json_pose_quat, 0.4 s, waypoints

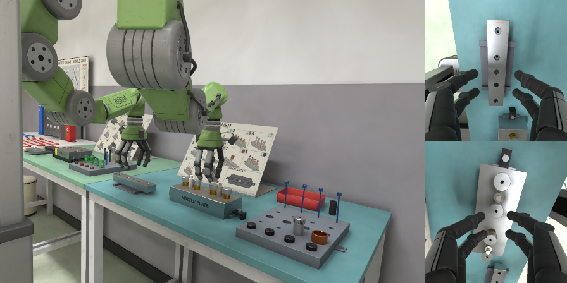R 491 6 83, 1 -1 -100, -98 -21 -1, 35, tips 18 -25 147, 18 26 147, -18 24 147, -18 -24 146. L 433 333 70, 0 -1 -100, 100 0 0, 60, tips 18 38 147, 18 -38 147, -18 -38 147, -18 38 147. Base. Camera -198 -546 299, 78 62 -12, 63 -78 6
{"right": {"position": [0.491, 0.006, 0.083], "rotation": [0.001, -0.778, 0.628, -0.009], "gripper": 0.035, "thumb": [0.018, -0.025, 0.147], "index": [0.018, 0.026, 0.147], "middle": [-0.018, 0.024, 0.147], "ring": [-0.018, -0.024, 0.146]}, "left": {"position": [0.433, 0.333, 0.070], "rotation": [0.000, 0.707, 0.707, -0.003], "gripper": 0.060, "thumb": [0.018, 0.038, 0.147], "index": [0.018, -0.038, 0.147], "middle": [-0.018, -0.038, 0.147], "ring": [-0.018, 0.038, 0.147]}, "base": [0.000, 0.000, 0.000]}

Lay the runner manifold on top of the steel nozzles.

{"right": {"position": [0.484, -0.053, 0.095], "rotation": [-0.002, -0.785, 0.619, -0.006], "gripper": 0.034, "middle": [-0.018, 0.024, 0.146]}, "left": {"position": [0.434, 0.332, 0.045], "rotation": [0.002, 0.707, 0.708, 0.000]}}
